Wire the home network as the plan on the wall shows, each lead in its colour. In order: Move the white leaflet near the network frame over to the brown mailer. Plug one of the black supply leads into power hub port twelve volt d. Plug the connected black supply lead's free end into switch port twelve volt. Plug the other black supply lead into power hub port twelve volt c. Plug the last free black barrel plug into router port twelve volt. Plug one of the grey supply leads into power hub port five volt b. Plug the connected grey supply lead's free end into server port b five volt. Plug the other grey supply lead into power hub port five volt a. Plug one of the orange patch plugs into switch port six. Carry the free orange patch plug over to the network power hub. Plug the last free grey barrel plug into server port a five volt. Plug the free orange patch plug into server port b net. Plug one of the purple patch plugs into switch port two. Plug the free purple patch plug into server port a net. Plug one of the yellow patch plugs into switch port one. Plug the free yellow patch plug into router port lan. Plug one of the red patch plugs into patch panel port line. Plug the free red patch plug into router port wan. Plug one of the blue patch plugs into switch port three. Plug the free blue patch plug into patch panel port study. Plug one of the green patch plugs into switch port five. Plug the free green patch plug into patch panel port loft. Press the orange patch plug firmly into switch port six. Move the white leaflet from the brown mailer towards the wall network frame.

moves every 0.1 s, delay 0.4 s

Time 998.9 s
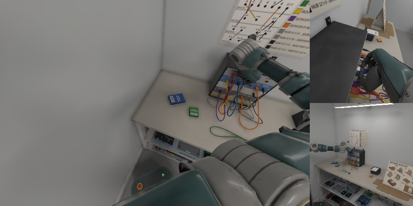C555 R621604364516592536589503454003t516534607i518558609m507546563r490543556l478542550e614559279

Ri505480485
Rt502517490i504483489m500500499r500501500
Rt501512493i503487492r500501499
Rt500509495i502490494
R499499498
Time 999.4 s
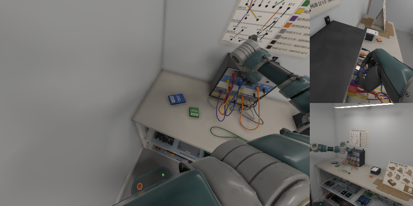C555 R620603361516592537589503454003t520534607i518557609m507546563r490543556l478542550e615561277

hold
hold
hold
hold
hold
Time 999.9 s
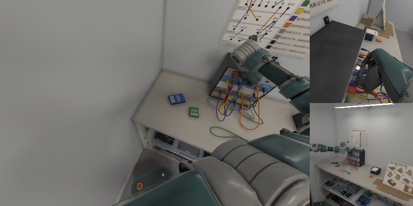C555 R620603361515592537589503454003t520533607i518557609m507546562r490544555l478542550e615561277

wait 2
R500501498503495500500t500511494i502489493m500499501r500500501e503506489
R500502498505490499500t500513493i502488492
R501501497504491499500i503487492
R500499499
R500499502
R500499503
R501499503
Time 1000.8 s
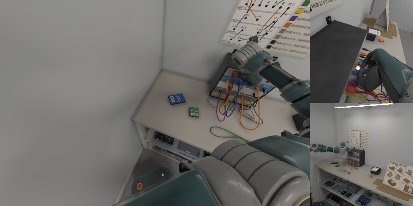C555 R621604361513590541592505460003t519533607i518557609m507545563r490544556l478542550e616564273

R501499502
R501499502
R500499502t501516491i503485490
R500499502t502518489i504483488
Rt503521487i504480486
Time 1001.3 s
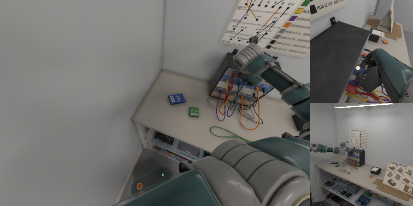C555 R621604362512590542593505464003t519533607i518557609m507545563r490544556l478542550e616564272

Rt503523486i504478484
Rt504525484i506477482
Rt504526482i505476480
hold
Ri506476481
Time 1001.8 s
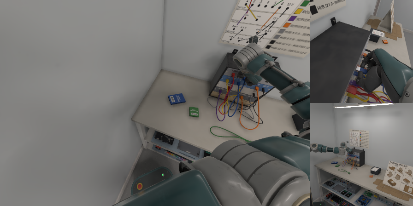C555 R621604363512590542593505464003t518533607i519557609m507545563r490544556l478542550e616564273

hold
hold
hold
R499500500
R499500498
